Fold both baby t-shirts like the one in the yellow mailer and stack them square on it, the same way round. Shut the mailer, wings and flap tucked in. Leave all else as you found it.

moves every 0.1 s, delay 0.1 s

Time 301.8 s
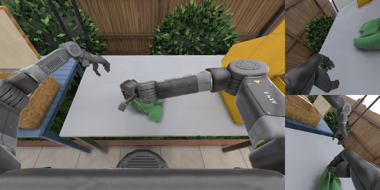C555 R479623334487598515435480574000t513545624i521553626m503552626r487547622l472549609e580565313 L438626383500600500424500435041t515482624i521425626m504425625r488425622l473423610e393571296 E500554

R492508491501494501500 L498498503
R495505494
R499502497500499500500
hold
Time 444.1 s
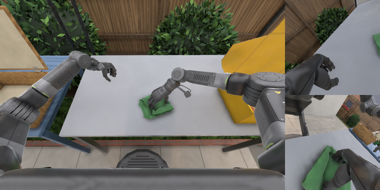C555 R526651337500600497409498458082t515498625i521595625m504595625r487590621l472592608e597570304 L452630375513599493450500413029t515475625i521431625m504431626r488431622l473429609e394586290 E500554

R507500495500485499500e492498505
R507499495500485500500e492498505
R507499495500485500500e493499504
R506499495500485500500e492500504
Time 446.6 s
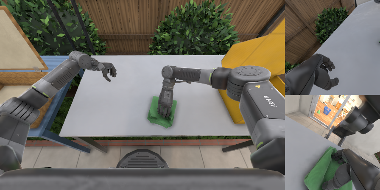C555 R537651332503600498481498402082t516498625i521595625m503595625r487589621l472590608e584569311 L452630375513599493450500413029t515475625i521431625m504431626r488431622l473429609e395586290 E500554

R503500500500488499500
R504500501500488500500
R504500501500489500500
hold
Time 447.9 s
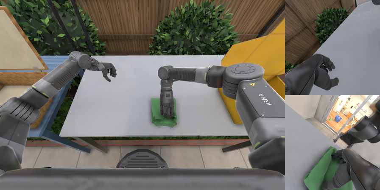C555 R538652333503600499506499400082t516498625i521595625m503595625r487589621l472591608e581568312 L452630375513599493450500413029t515475625i521431625m504431626r488431622l473429609e395586290 E500554

R501498499501496500500
R501492499500497500500
R501483499500500500500
R500475500500503500500
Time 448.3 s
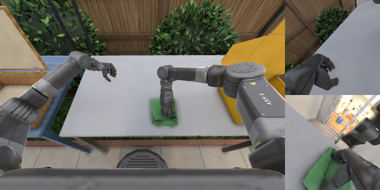C555 R538650332503600499510499400082t516498625i521595625m504595625r487589621l472591608e581567312 L452630375513599493450500413029t515475625i521431625m504431626r488431622l473429609e395586290 E500554

R500476499500504500500t499498499i500503500m500503500r500509500l500506498
R501487499r500510500
R501496499t500498500i500503500l500506498
Rl500503498
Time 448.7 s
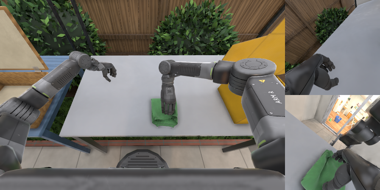C555 R539643333503600499506499400086t515496624i521598625m503597625r487598621l472596606e584564312 L452630375513599493450500413029t515475625i521431625m504431626r488431622l473429609e395586290 E500554

R500499499
hold
R501499499500501500500t500502500i500497500m501497500r500497500l500497501 Lt500502500i500498501m500499500r500498500l500498500
R502496500500507500500t500507500i500491500m501492500r500491500l500493502 Lt500506500i500494501m500494500r500494500l500493500
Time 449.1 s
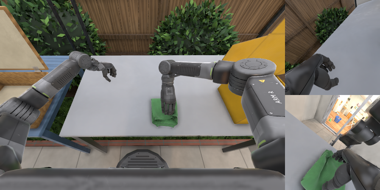C555 R538643332503600499506499400088t515495625i521599625m503598625r487599621l473595607e584564312 L452630375513599493450500413029t515475625i521431625m504431626r488431622l473429609e395586290 E500554

R503492502501514501500t500511500i500487500m500488500r500487500l499488502e511495497 Li500494500
R504490503501517501500t500511500i500487500m500488500r500487500l499489500e513494496
R505490503500517501500t499510500i500487500m500488500r500488500e514496495 Ll500499500
R504491503500517501500t499510500i500489500m500489500r500489500l500499499e514497494
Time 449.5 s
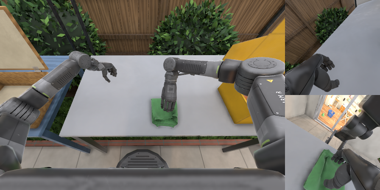C555 R539640334503600499486500401063t516507625i521584625m504585625r487585621l473580609e588562311 L452630375513599493450500413041t515481625i521425625m504425626r488425622l473422609e394586290 E500554

R504492503501518501500t500510500i500495500m500495500r500495500l500498500
R504491503501518501500t500508500i500497500m500496500r500496500
R504492502500518501500t501505499i500495500m500498500
R503493503500518501500t500500499i500499500m500499500
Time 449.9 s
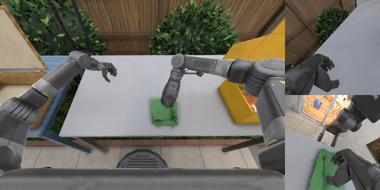C555 R541636335501600499461500408044t515517625i521576625m504577625r487577621l473578609e594561308 L452630375513599493450500413041t515481625i521425625m504425626r488425622l472422609e394586290 E500554

R504494503500517500500t500504499i500498500m500499500 L501499499
R503495503501518501500t499500500i500502500e513496493 L506499497
R503496503501518501500i500501500 L512499495499500501500
R504496503500518500500 L516499494
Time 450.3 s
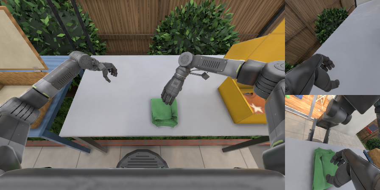C555 R542634337500600500438500421040t515520624i521574625m504575625r487576621l473578609e600560305 L453630374512599493450500413041t515481625i521425625m504425626r488425622l472422609e395586290 E500554

R504497503499517500500t500499500 L516498494
R503498504499517500500 L517499494499500500500
R502498504499517500500 L517499493
R502498504499518500500 L518499493499499500500
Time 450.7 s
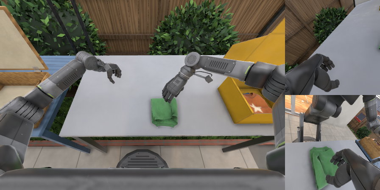C555 R543634339500600498423499437042t515519624i521575625m504575625r487576621l473578609e605560302 L459630372512599492450498413041t515481625i521425625m504425626r488425622l472422609e397587291 E500554

R503497505499518500500e509496494 L518499493499499500500
R503497505499517500500 L519499492499500500500
R503498505499517499500 L520498492499500500500
R503499504498517499500 L521498492498500500500
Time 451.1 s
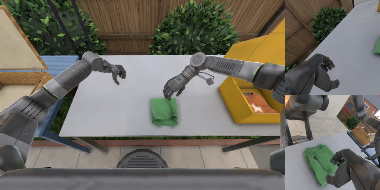C555 R544633341500600496408499462042t515518624i521575625m504575625r487576621l473578609e609558299 L468630369512599490451497413041t515481625i521425625m504425626r488425622l472422609e399588293 E500554

R503498504498518500500 L522499491
R502498504499518500500 L522499491499500500500
R502498504499518500500 L524499490499499500500
R502499504499517499500e506494495 L523499490498499500500
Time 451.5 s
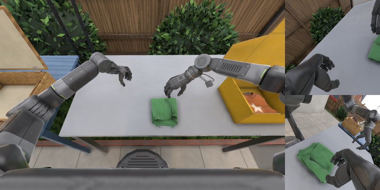C555 R545632343500600494401499487042t515518624i521575625m504575625r487576621l473578609e612558295 L477630366512599488451495413041t515481625i521425625m504425626r488425622l472422609e403589295 E500554

R502499504499517499500 L523499490
R501498504499517500500 L523499490499500500500
R501499503498518500500 L524499490498500500500
R501499502498518500500 L524499490e514500507
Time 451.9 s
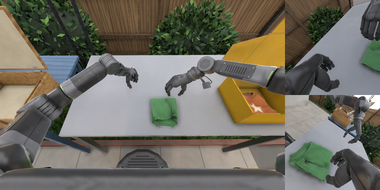C555 R546632345499600492400499509042t515518624i521575625m504575625r487576621l473578609e615556293 L486630362512598486452493413041t515481625i521425625m504425626r488425622l472422609e409591297 E500554

R501499502498517499500 L522499490
R500499502498517499500 L521500490
R501500503498517500500 L521502489
R501500502498517500500e501490500 L520502490
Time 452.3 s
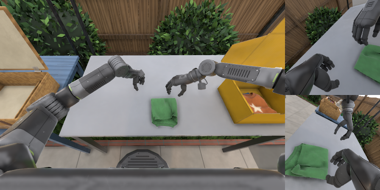C555 R546633346497599489406501535042t515518624i521575625m504575625r487576621l473578609e617554291 L496630359511598484452492413041t515481625i521425625m504425626r488425622l472422609e414592299 E500554

R501500502498518500500 L520503490500500500500
R500500502498518499500 L518503491
R500500502498517499500 L517503491
R500500502497517500500 L516503491
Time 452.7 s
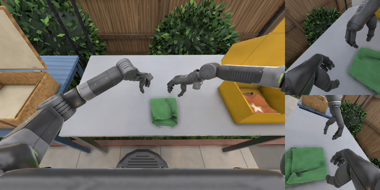C555 R547633348494599487420503560042t515518624i521575625m504575625r487576621l473578609e617549291 L505632354511598484452492413041t515481625i521425625m504425626r488425622l472422609e420594300 E500554

R500501501497517500500e499495501 L515503491
R500501501498518499500e501499499 L515503492
R500501501498518499500e501502499 L515503492
R500501501498518500500 L513503493
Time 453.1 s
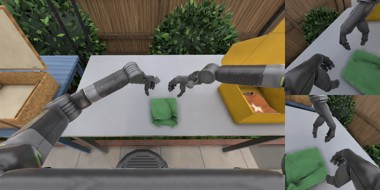C555 R547634348491598485438506578042t515518624i521575625m504575625r487576621l473578609e617546291 L512633351511598484452491413041t515481625i521425625m504425626r488425622l472422609e425596301 E500554

R499501501498517500500 L512502493
R499501500498512500500 L508502495
hold
hold
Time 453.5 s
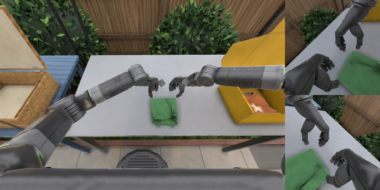C555 R547635349487598484455508589042t515518624i521575625m504575625r487576621l473578609e617547291 L516635349511598484452491413041t515481625i521425625m504425626r488425622l472422609e428597301 E500554

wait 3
R498499499 L498499499
L497499499
R498498499
hold
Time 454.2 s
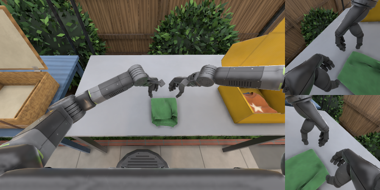C555 R547635349487598484455508589042t515518624i521575625m504575625r487576621l473578609e617547291 L516635349511598484452491413041t515481625i521425625m504425626r488425622l472422609e428597301 E500554

hold
R499504498 L503502498
R498508498 L506507498
R497511497 L507510497
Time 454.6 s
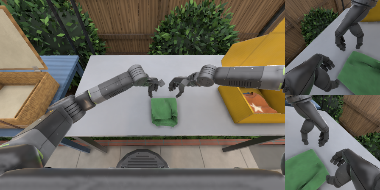C555 R547635349488598484455508589042t515518624i521575625m504575625r487576621l473578609e617547291 L516635349511598484452492413041t515481625i521425625m504425626r488425622l472422609e428597301 E500554

R497511497 L506511498
R497514497 L506513497e506502498
R498514498 L506515497
R498516497 L503516498
